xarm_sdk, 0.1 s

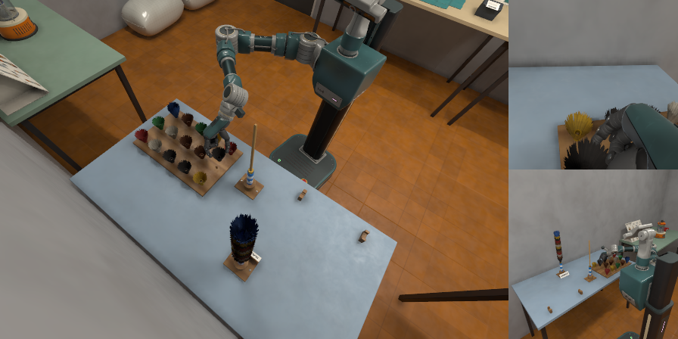R 614 -103 121, 18 42 -89, 92 -38 1, 32, tips 15 15 124, 15 79 125, 6 43 70, -10 41 62, -22 40 56. Base. Camera 904 331 898, -38 -32 -87, -72 69 6
arm.set_servo_cartesian([613.9, -103.0, 120.6, 179.5, -27.3, 67.8])
arm.set_gripper_position(280)
arm.move_thumb(14.8, 14.8, 123.9)
arm.move_index(15.0, 79.5, 125.3)
arm.move_middle(6.2, 43.4, 69.6)
arm.move_ring(-9.9, 41.1, 62.2)
arm.move_little(-21.7, 39.6, 56.3)
base.move(0.0, 0.0, 0.0)

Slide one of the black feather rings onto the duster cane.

arm.set_servo_cartesian([603.9, -87.7, 174.3, 179.6, -27.3, 70.5])
arm.set_gripper_position(148)
arm.move_thumb(14.9, 18.3, 123.8)
arm.move_index(14.8, 76.8, 125.0)
arm.move_middle(6.2, 43.3, 70.0)
arm.move_ring(-9.9, 41.0, 61.3)
arm.move_little(-21.4, 39.4, 56.2)
base.move(-0.2, 0.1, 0.0)
